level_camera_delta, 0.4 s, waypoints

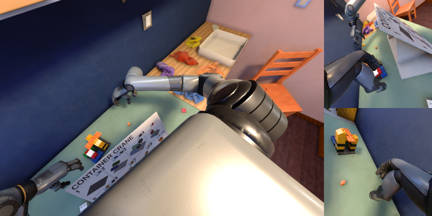R -242 611 398, -1 100 -7, -100 -2 -8, 54, tips 17 12 124, 27 83 125, 6 82 125, -13 40 66. L -384 583 6, 0 100 0, -48 0 -88, 50, tips 17 -14 124, 27 -80 125, 6 -80 125, -13 -40 66. Base. Camera 737, 0 86 51, 100 0 0

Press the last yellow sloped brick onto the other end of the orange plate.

R504490525498532500501t500500500i500500500m500500500r500500500 L477531415499500500499t500500500i500500500m500500500r500500500 B500500500
